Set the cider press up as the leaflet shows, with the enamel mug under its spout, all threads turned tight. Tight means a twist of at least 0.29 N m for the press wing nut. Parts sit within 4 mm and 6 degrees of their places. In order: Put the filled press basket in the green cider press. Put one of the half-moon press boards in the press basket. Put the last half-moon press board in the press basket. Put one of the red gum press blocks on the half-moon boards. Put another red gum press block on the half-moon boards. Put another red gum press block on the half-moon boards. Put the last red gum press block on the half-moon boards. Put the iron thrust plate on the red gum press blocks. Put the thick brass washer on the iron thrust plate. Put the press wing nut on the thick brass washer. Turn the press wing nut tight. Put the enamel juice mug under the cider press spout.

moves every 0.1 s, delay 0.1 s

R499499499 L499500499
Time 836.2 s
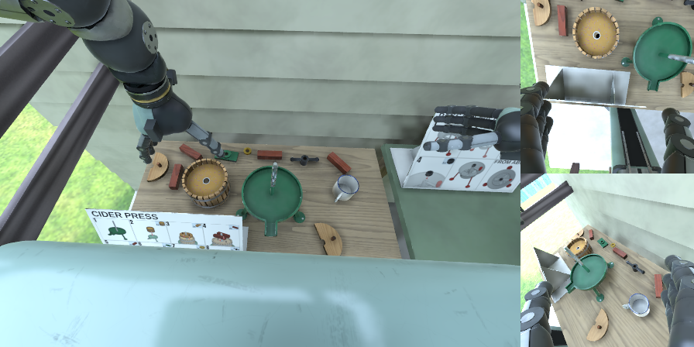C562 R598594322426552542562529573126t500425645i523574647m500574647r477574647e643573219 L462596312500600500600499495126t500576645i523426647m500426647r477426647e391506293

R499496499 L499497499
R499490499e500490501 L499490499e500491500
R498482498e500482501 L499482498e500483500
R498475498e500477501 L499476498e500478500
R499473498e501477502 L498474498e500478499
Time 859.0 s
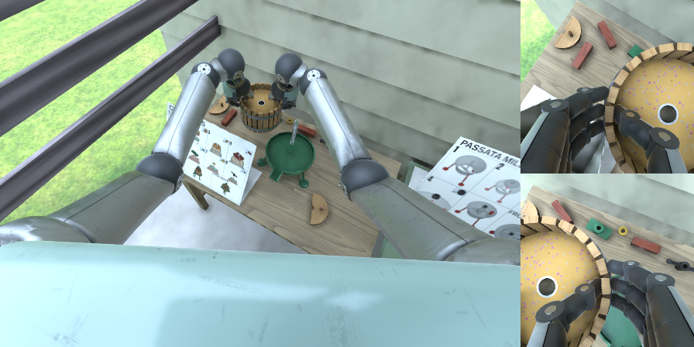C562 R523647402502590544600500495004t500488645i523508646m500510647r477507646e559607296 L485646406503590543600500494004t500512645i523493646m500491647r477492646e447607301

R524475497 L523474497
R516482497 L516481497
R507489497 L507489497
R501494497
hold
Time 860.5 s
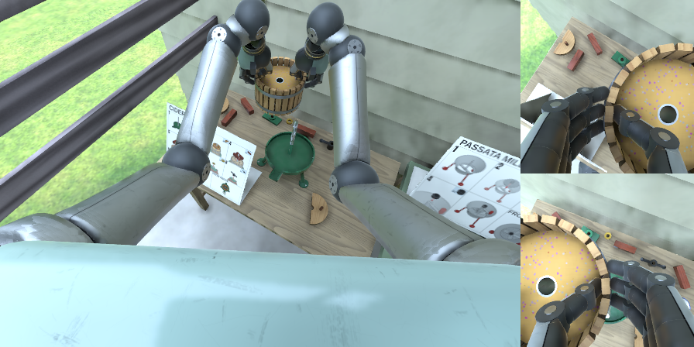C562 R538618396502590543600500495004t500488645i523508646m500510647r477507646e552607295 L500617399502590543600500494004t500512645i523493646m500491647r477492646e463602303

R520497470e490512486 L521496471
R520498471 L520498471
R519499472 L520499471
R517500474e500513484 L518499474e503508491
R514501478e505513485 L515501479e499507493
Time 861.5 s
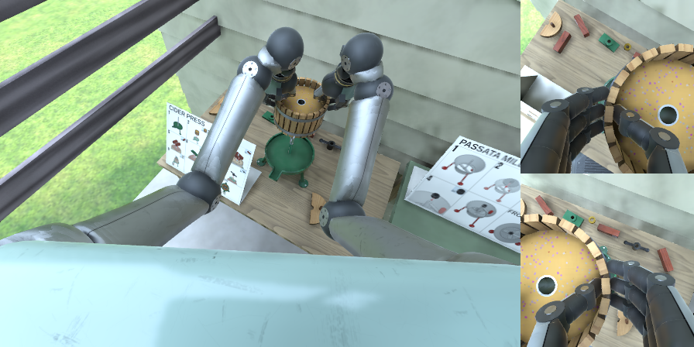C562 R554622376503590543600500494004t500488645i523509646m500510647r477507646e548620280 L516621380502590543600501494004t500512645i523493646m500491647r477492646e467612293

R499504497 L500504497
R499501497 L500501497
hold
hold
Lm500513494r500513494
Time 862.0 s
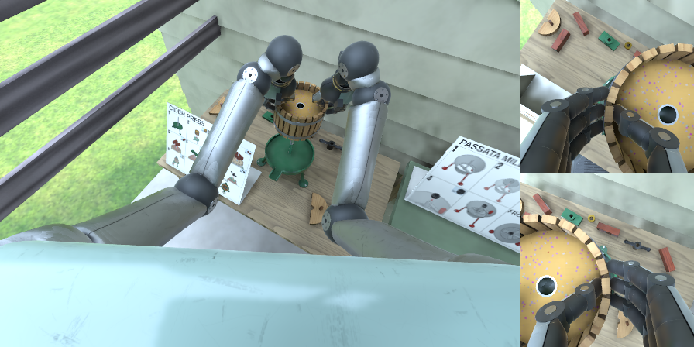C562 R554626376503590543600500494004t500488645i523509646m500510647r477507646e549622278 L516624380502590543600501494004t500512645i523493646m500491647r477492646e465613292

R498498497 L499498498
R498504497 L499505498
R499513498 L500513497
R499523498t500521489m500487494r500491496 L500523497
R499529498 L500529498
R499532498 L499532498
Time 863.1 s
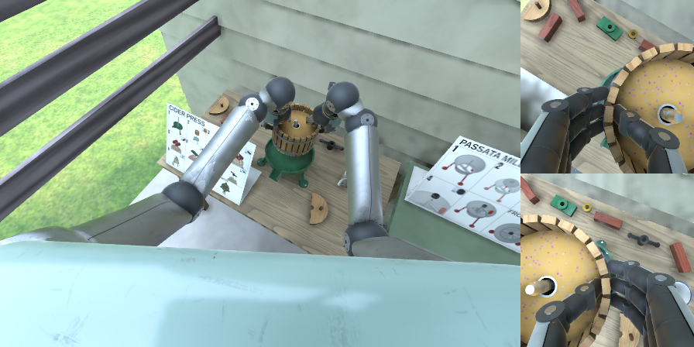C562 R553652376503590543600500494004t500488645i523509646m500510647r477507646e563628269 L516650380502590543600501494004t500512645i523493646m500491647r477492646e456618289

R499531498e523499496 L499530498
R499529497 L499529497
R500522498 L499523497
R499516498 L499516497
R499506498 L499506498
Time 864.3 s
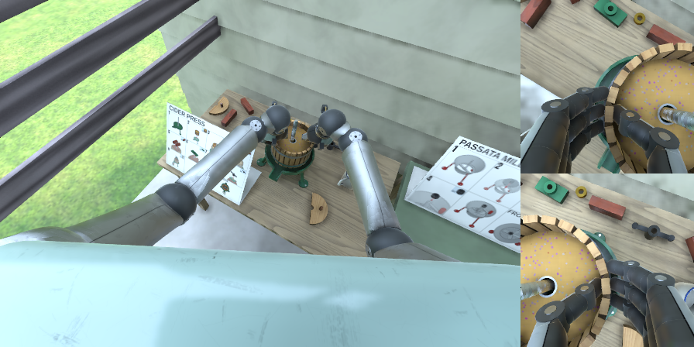C562 R553672376502590543600500495004t500488645i523508646m500510647r477507646e574628265 L515671380502590543600500494004t500512645i523493646m500491647r477492646e452619289

hold
hold
R499500499500500500500 L497500499499500500500
R498504500499500500500 L496504500
R498506500 L497506499
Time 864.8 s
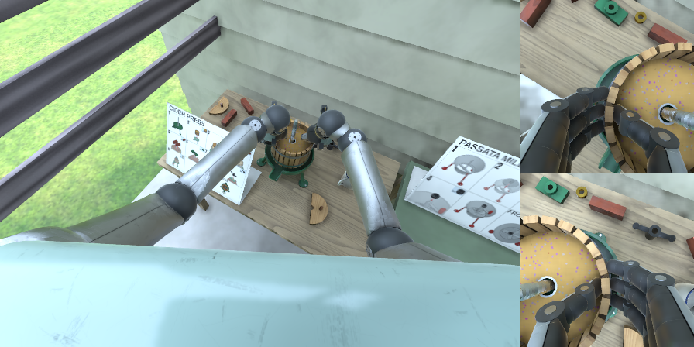C562 R553673376502590543600500495004t500488645i523508646m500510647r477507646e575628265 L515672380502591542600501494004t500512645i523493646m500491647r477492646e452619289

R499505499 L498505499
R500501498m500486493 L498501498e500497505
hold
R500501498
hold
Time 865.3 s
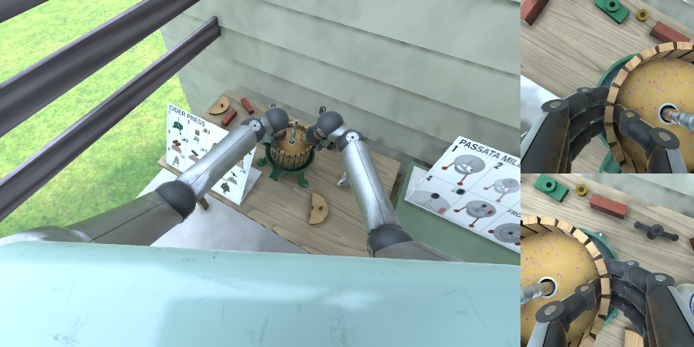C562 R553675377502590543600500495003t500488645i523508646m500509646r477507646e575628266 L515674380502591542600501494004t500512645i523493646m500491647r477493646e451618290

R500503498t500516493i500491496m500490495r500493497 L499502499t500483492i500507497m500510496r500509496
Rt500506498i500497499m500496499r500498499 Lt500494498i500503499m500503499r500503499
Rt500499500i500501500m500501500r500501500 Lt500501500i500499500m500499500r500499500
hold
Rt500499500i500501500r500501500 Lt500501500i500499500m500499500r500499500
Rt500499500m500501500r500501500 Lt500501500r500499500
Rt500497500i500503500m500503500r500503500 Lt500503500i500497500m500497500r500497500
Rt500492500i500507500m500507500r500508500 Lt500508500i500492500m500493500r500492500
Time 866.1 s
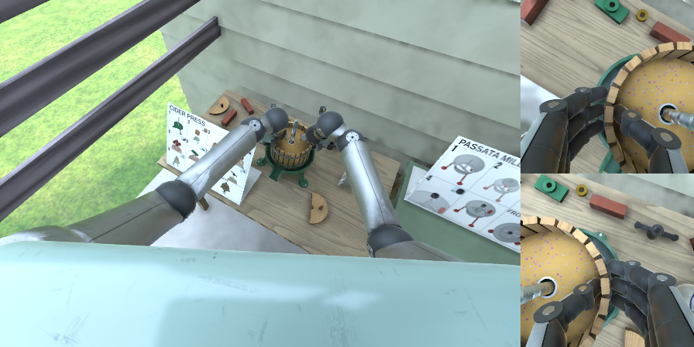C562 R553675378502590543600501495007t500487645i523510646m500511647r477509646e575628267 L515674381502591542600500494007t500514645i523491647m500489647r477491647e452618291

Rt500487500i500511500m500509500r500511500 Lt500513500i500488500m500490500r500489500
Rt500482500i500512500m500511500r500513500 Lt500518500i500487500m500489500r500487500
R499502498t500481500i500510500m500509500r500510500 Lt500519500i500490500m500491500r500490500
Rt500483500 Lt500516500
Rt500487501 Lt500512500i500497500
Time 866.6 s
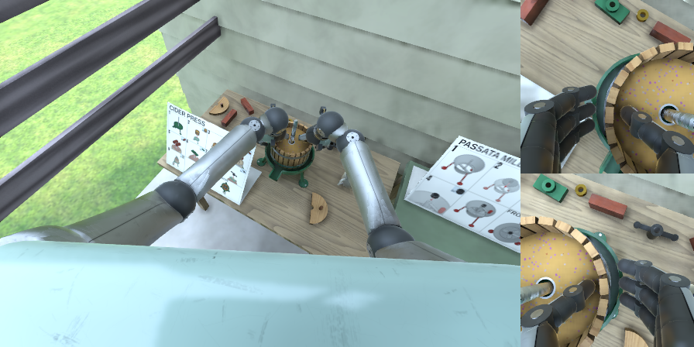C562 R553675377502590543600501494031t500474644i523522646m500523647r477523646e575628267 L515674381502591542600500494032t500527644i523478647m500477647r477477647e452618291

hold
Rt500495501 Lt500504501i500499500
Rt500498501 Lt500501501
Rt500500502 Lt500499502
Rt500502502 Lt500498502
Rt500503501 Lt500496501
Rt500504501 Lt500495501
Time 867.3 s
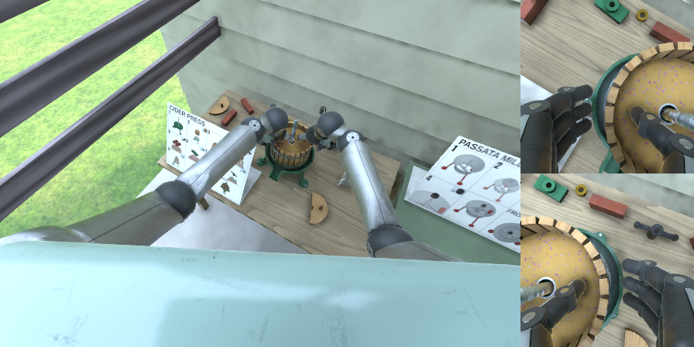C562 R553675377502590543600501495043t500465645i523525646m500526647r477525646e575628267 L515674381502591542600500494044t500536645i523474647m500474647r477474647e452618291

Rt500504500 Lt500494500
Rt500505500 Lt500494500
Rt500506500 L498502499t500494500
Rt500506500 Lt500494499
Rt500506500
Rt500506499 Lt500495499
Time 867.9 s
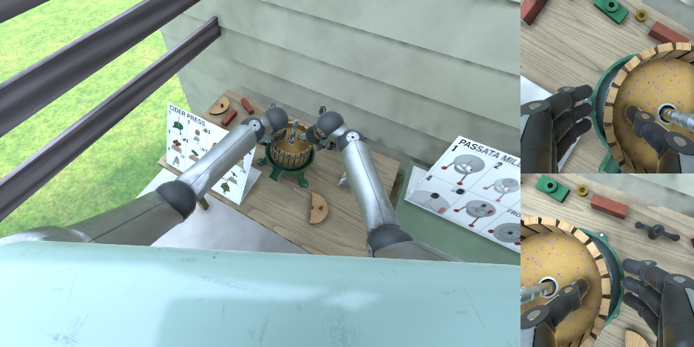C562 R553675378501590543600501495039t500469646i523525646m500526647r477525646e575628267 L515674381503591542600500494037t500529645i523474647m500474647r477474647e452618291

hold
Rt500505499
R501502498 L499500499
R500496498 L499495499
R500488498 L499487499t500499500
R500477498t500501500 L498476498t500501500
R503471497t500499500 L495470498
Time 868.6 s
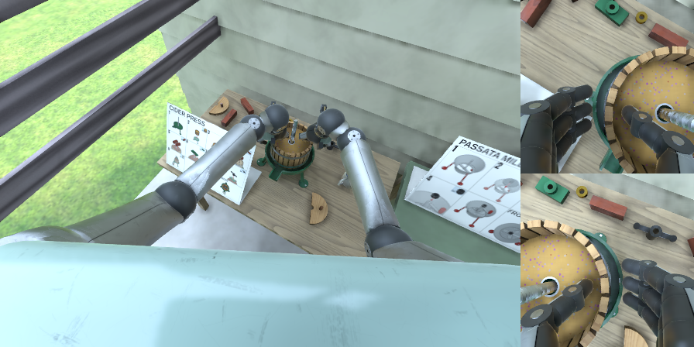C562 R553672377502590543600500495034t500474645i523525646m500526647r477525646e574628266 L515671380502591542600500494034t500526645i523474647m500474647r477474647e452618290

R514471497t500498500 L484471499
R525476498 L473477500
R531482498 L467483501
R529487498 L470487501
R523491498 L476491500
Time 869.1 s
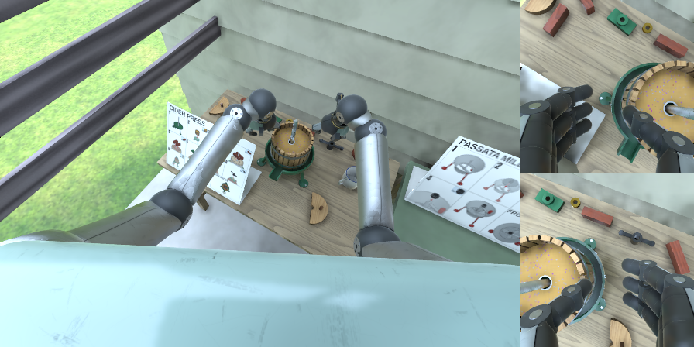C562 R564659376502590543600500495035t500473645i523525646m500526647r477525646e568629267 L503658381502591542600500494035t500527645i523474647m500474647r477474647e449621287

R515493498500500500500 L484493499
R508496498 L491496499
R502498499
R500499499
hold
hold
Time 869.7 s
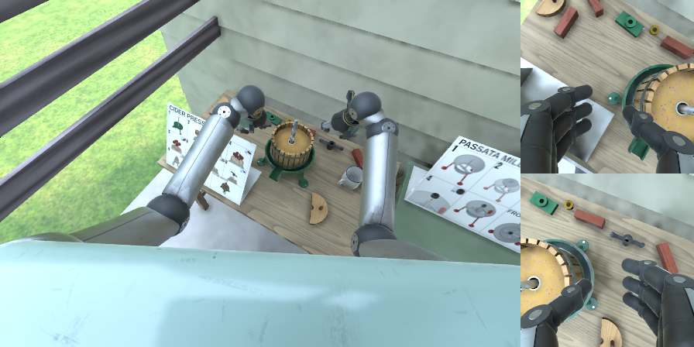C562 R570657376502590543600500495035t500473645i523525646m500526647r477525646e566629268 L497656381502591542600500494035t500527645i523474647m500474647r477474647e448623284

hold
hold
R499499499
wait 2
Ri500501500r500501500
Rt500493502i500511502m500507502r500512503
Rt500477505i500533503m500523504r500536503
Rt500461502i500561492m500536502r500554496
Rt500462499i500557486m500536499r500556485
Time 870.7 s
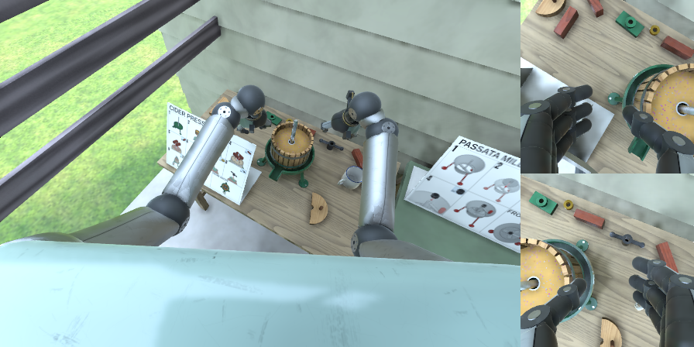C562 R570657376502590543600500495061t500461649i523547650m500540650r477548651e566629268 L497656381502591542600500494035t500527645i523474647m500474647r477474647e447623284

Rt500471496i500543481m500528496r500542481
Ri500519489
Rt500491497i500511492r500513491
hold
R499499497t500499499m500499500 L499498499
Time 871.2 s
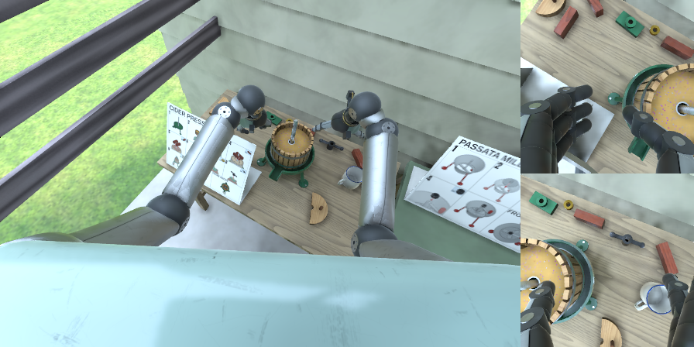C562 R570657376502590543600500495126t500426646i523600631m500574647r477601631e566629268 L497656381502591542600500494035t500527645i523474647m500474647r477474647e447623284

R499503491501497500500t500504500m500495500e502502496 L498493498501500500500
R500507483503494500500t500507500m500492500 L497487497503501500500
R501512473505490500500t500510499m500490499 L493481494506502500500
R500517464506487500500t500510499m500490499 L488477492508502499500
R499520458507485499500t500508499m500490499 L480477488510503499500
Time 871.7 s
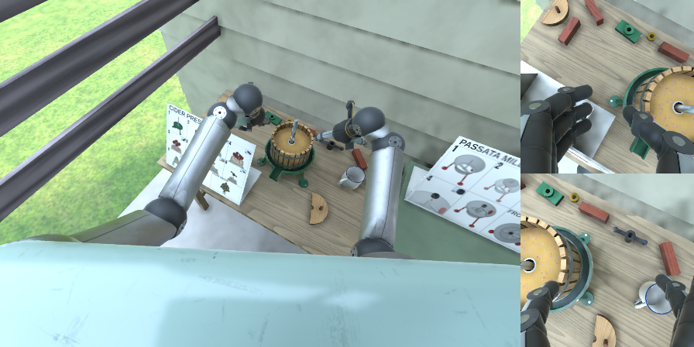C562 R570662367497588547600500506111t500435645i523601631m500563647r477603629e565632260 L495650380503588547600501493035t500527645i523474647m500474647r477474647e445624282

R500521457508484499500t500507500m500490500e507510451 L473480485512503499500
R501522457508484500500t500506500m500489500e513506450 L468488483512503498500
R501522457508484500500t500506500m500489500e513503450 L466495482511504498500e457506472
R501523457508484500500t500507500m500489500 L465499481510504499500e451502472
R500524459508484500500t500508500m500489500 L464500481510503498500e446495471
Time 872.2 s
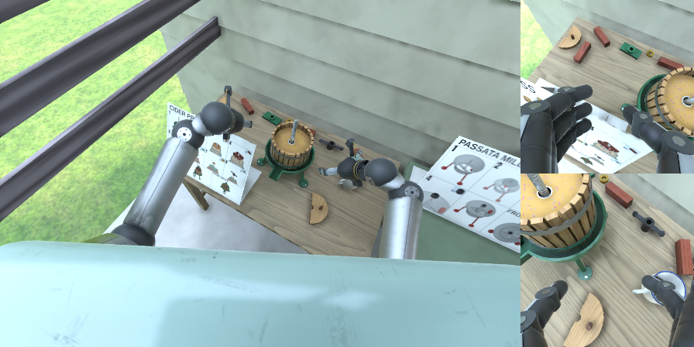C562 R570674345482580557594496535085t500444645i523601631m500547646r477603629e568636233 L479642373509576565599500487035t500527645i523474647m500474647r477474647e427629270

R500528461508483500500t500509500m500488500 L464502480510503498500
R499531464508483501500t500509500m500488500 L465504480510503498500
R500535469508484502500t500509499m500488500 L466507481509503498500
R500538474508485502500t500509500m500489500 L468510483509503498500
R499539478507485502500t500509500m500495500 L473511485509503498500e462476471
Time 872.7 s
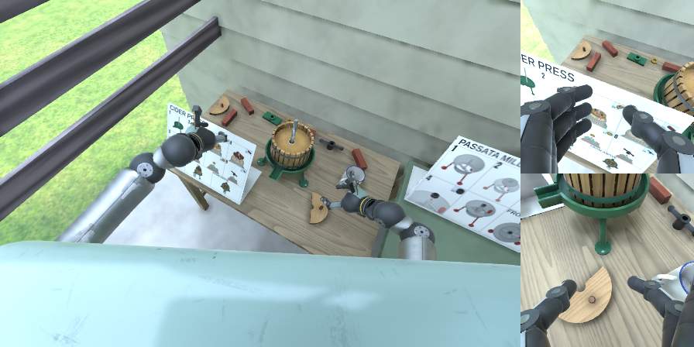C562 R570688327465572560580490559060t500454645i523601631m500532647r477603629e575633213 L462644364514564576598500482035t500527645i523474647m500474647r477474647e395621253

R499537481506486503500t500509500m500496500 L477510487508502499500e473480476
R499528486505490502500t500511500 L483507491506502499500
R500518490503493501500t500512500m500498500 L489505494
R500509494t500502499m500495499 L494502496502500500500
Rt500509498i500499500m500484496r500497503
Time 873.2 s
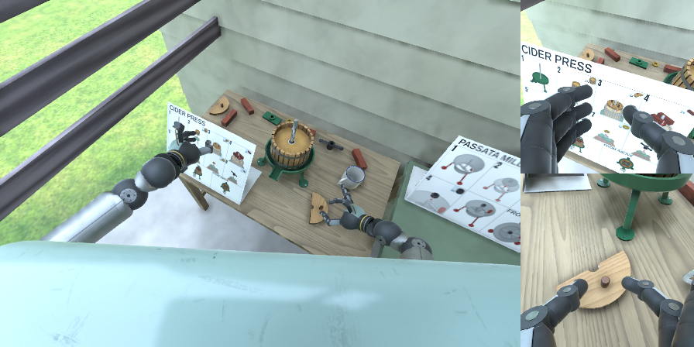C562 R569706318449564557565486574038t500469645i523601631m500524646r477603629e581632213 L450649359519554582598500478035t500527645i523474647m500474647r477474647e382611242

Rt500503500i500502498m500500501r500500499
Rt500504500m500505501r500500499
Rt500502501i500503498m500508502
Ri500504496
R500500500i500503497r500500501 L501500499
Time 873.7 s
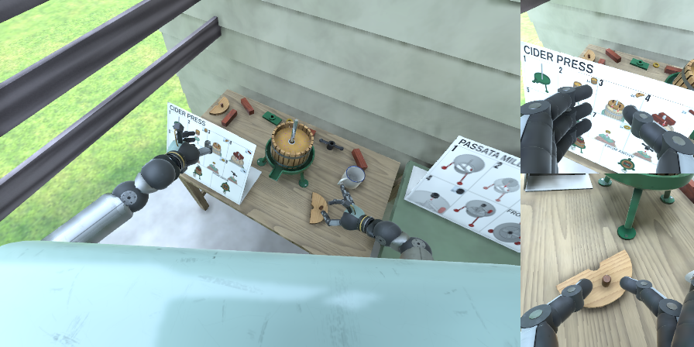C562 R569706318449564557565486574032t500474645i523600632m500523647r477602629e582632213 L450649358518553583598500478035t500527645i523474647m500474647r477474647e382611241

hold
Rr500500501
hold
hold
R497505503r500501499
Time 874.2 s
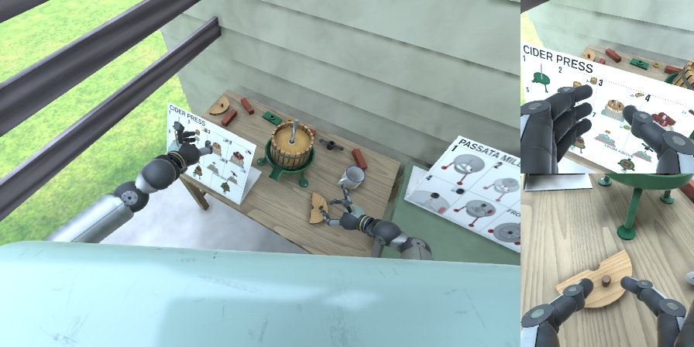C562 R569706318449564557565486574032t500474645i523602629m500524647r477601630e582632213 L450649358518553583598500478035t500527645i523474647m500474647r477474647e382612241

R494511507501499501500
R493514508
R495515506r500502498
R497514503
R499512500
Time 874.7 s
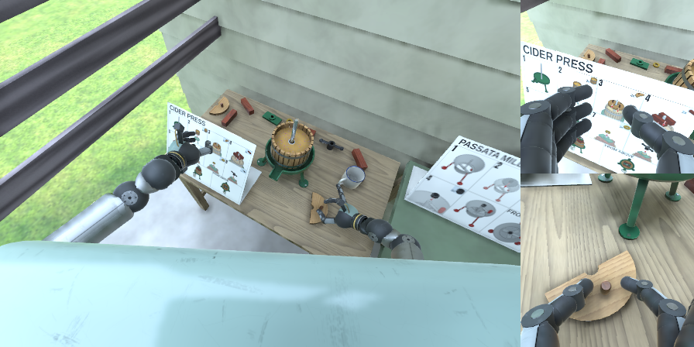C562 R566713321447563557565486575032t500474645i523602629m500524647r477601631e581633218 L450649358518553583598500478035t500527645i523474647m500474647r477474647e382612241

R500506499 L500499499
hold
hold
Rt500502500m500498500r500502498
Rt500505500m500495500
Rt500505500m500495500
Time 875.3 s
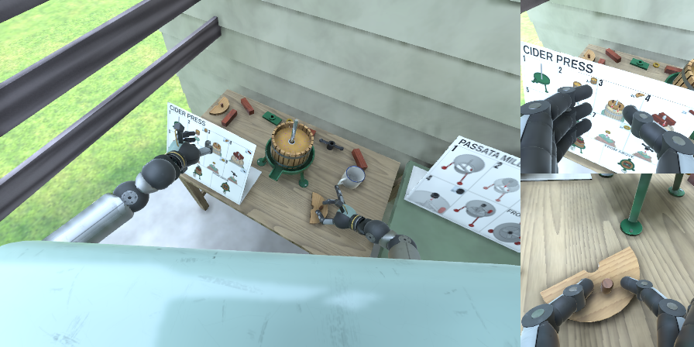C562 R566715322448563557565486575030t500475645i523602629m500523647r477601631e581634220 L450649358518553583598500478035t500527645i523474647m500474647r477474647e382612241

Rt500505500m500495500r500502498
Rt500505500m500495500
Rt500505500m500495500
Rt500505500m500495500
Rt500505500m500495500
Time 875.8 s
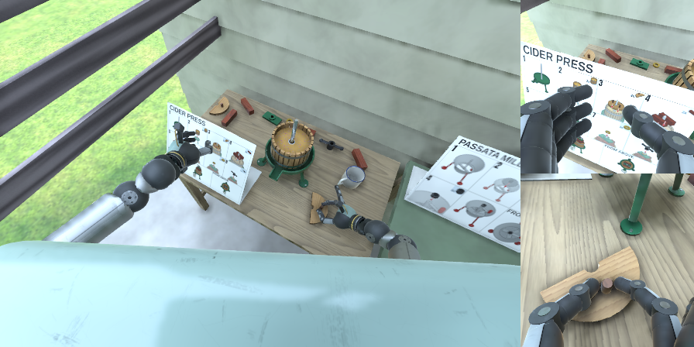C562 R566715322448563557565486575015t500482645i523602629m500515647r477600632e581634220 L450649358518553583598500478035t500527645i523474647m500474647r477474647e382612241

Rt500505500m500495500
Rt500504498m500493497
Rt500512494i500495504m500481490r500500499
Rt500520490i500494505m500470482r500497503
Rt500522489i500494505m500468481r500494505
Ri500494505r500494504
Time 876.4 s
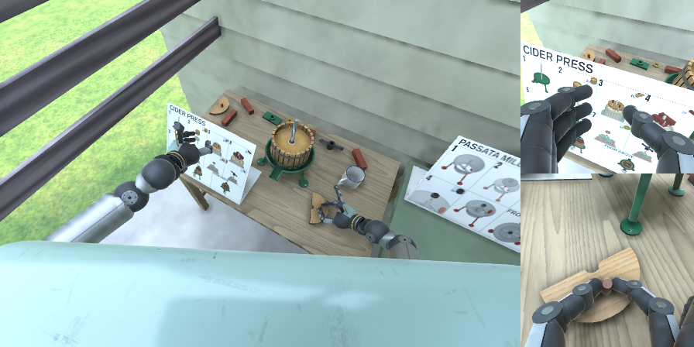C562 R566716321448563557565486575008t500486644i523599632m500511646r477598634e581634220 L450649358518553583598500478035t500527645i523474647m500474647r477474647e382612241

Ri500494505r500494504
Ri500493505r500495503
Ri500493504r500493504
R500498499i500493504r500493504
R500491499i500493504r500493504
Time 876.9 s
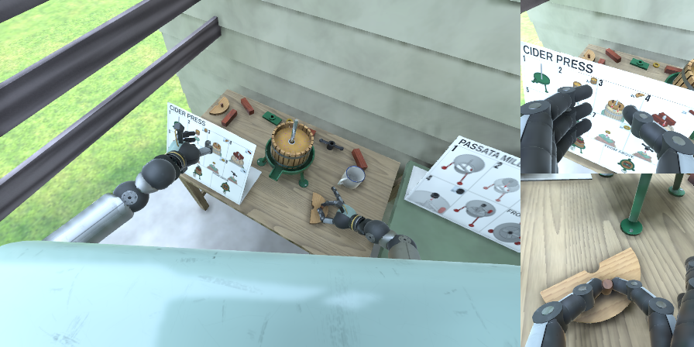C562 R566715322448563557565486575007t500486644i523589639m500511646r477589640e581634220 L450649358518553583598500478035t500527645i523474647m500474647r477474647e382612241

R500481500i500493504r500494503
R499469502
R498460504500501500500i500496502r500496502
R496455507500503500500e491500490
R494451512500505500500
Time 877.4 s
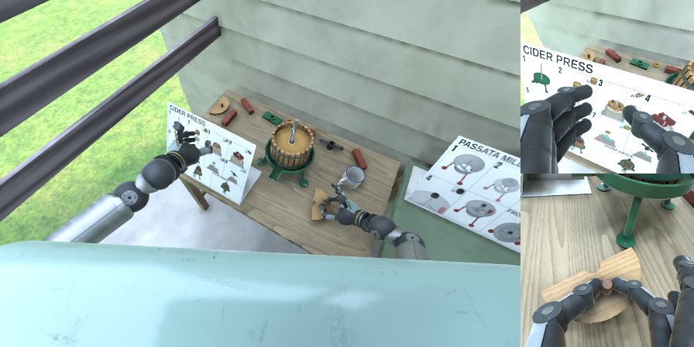C562 R565703323448564557565486574007t500486644i523581644m500511646r477580644e580633215 L450649358518553583598500478035t500527645i523474647m500474647r477474647e382612241

R493451514500506500500i500498501r500498500
R493451515501506501500
R494452515501505501500
R493451516501505501500
R491455520500506501500
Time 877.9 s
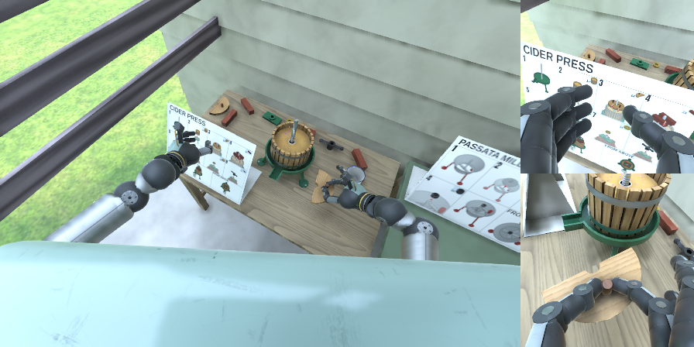C562 R562677331454563563573486567007t500486644i523579645m500511646r477577645e576634214 L450649358518553583598500478035t500527645i523474647m500474647r477474647e382612241

R489460525500506500500
R486472534500506500500
R483485541501506501500e483505535
R482493545501506501500
R482497545500506500500
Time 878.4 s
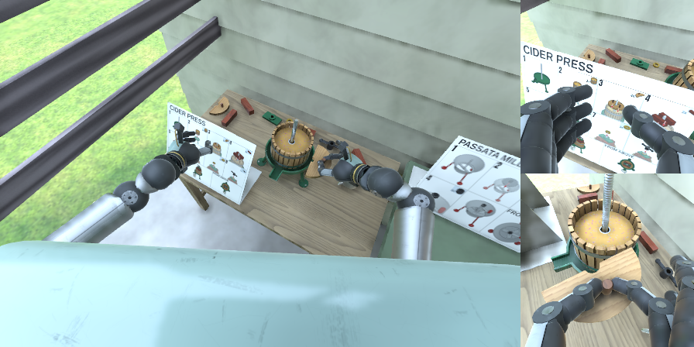C562 R556660347462563567580487558007t500486644i523579645m500511646r477577645e573636228 L450649358518553583598500478035t500527645i523474647m500474647r477474647e382612241

R483499541500505499500
R485499536501505500500
R489499528501504500500
R494500518500503500500
R497500508
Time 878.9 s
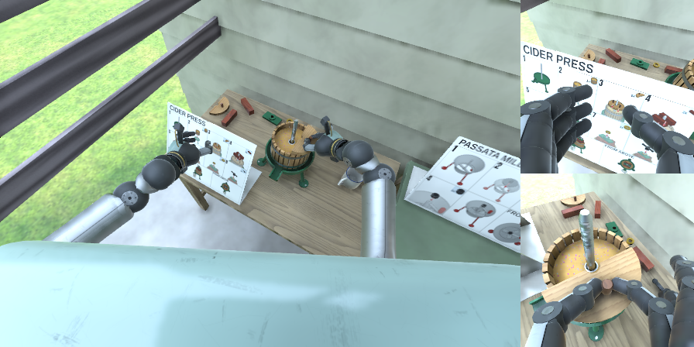C562 R547659369468563571585487551007t500486644i523579645m500511646r477577645e565636243 L450649358518553583598500478035t500527645i523474647m500474647r477474647e382612240

hold
hold
hold
L501499499
hold
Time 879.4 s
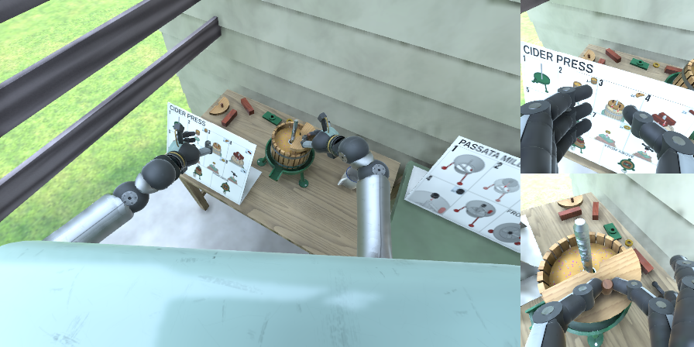C562 R546659371469563571586487550007t500486644i523579645m500511646r477577645e564636245 L450649358518553583598500478035t500527645i523474647m500474647r477474647e382611240

hold
R502499498
hold
hold
hold
R496500502
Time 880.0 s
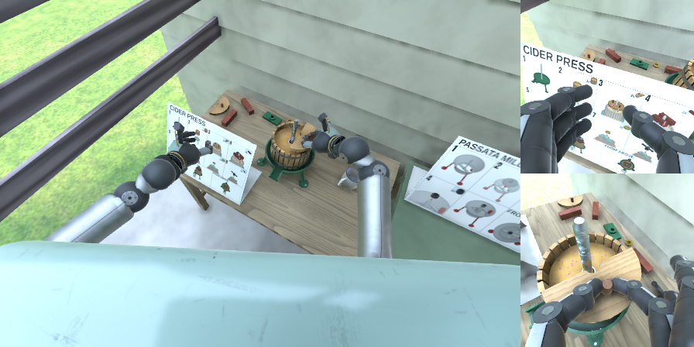C562 R546659371469563571586487550007t500486644i523579645m500511646r477577645e565636245 L450649358518553583598500478035t500527645i523474647m500474647r477474647e382612240

R491502504500500499500
R490505504
R492508503
R495513502
R499517500
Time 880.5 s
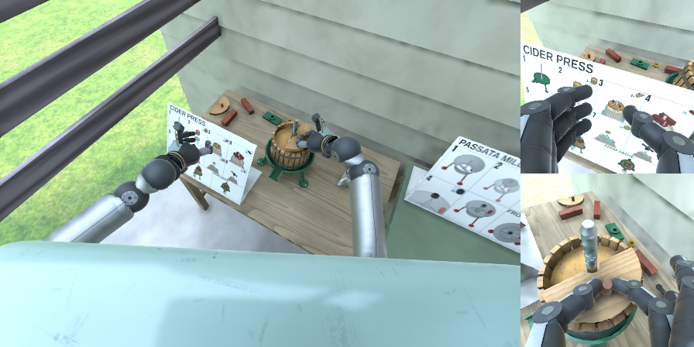C562 R542663373469563571586486550007t500486644i523579645m500511646r477577645e564636245 L450649358518553583598500478035t500527645i523474647m500474647r477474647e382612240

R501518499
R502515498
R501510499
R500507499
hold
